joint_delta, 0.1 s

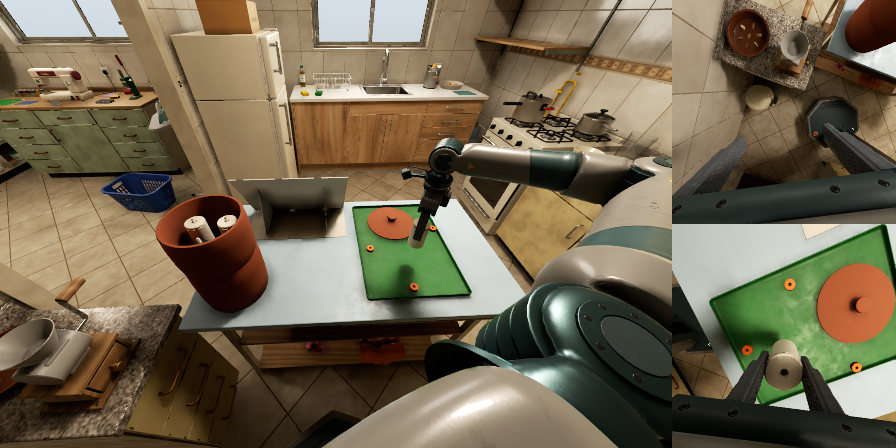R joints 94 88 -100 116 -93 84 -4, 428 -541 175, 0 0 -100, 53 -85 0, 52. L joints 12 122 9 114 128 -96 25, 367 482 501, 0 0 -100, 0 -100 0, 128. Torso joints 818. Base. Head -31 43. Camera 124 -43 688, 63 -37 -68, -51 -86 0

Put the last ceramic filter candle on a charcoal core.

R559420501550538546690490 L502499499500500500500500 B500500500
